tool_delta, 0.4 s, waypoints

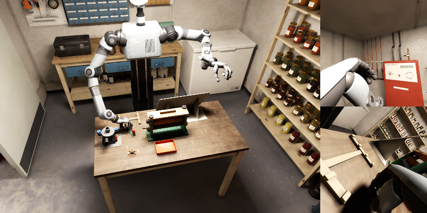R -253 1267 1153, 23 95 -19, 91 -15 39, 17, tips 16 30 123, 25 64 125, 6 63 124, -14 42 56. L 396 738 1100, 5 58 -82, -72 58 37, 42, tips 17 -17 123, 26 -76 125, 6 -76 125, -13 -41 67. Base. Camera 1288, 1 66 75, 100 -1 0

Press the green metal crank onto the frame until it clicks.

R494504477500500500485t509544477i498473489m500479489r500501500 L500500500500500500501t500500500m500500500r500500500
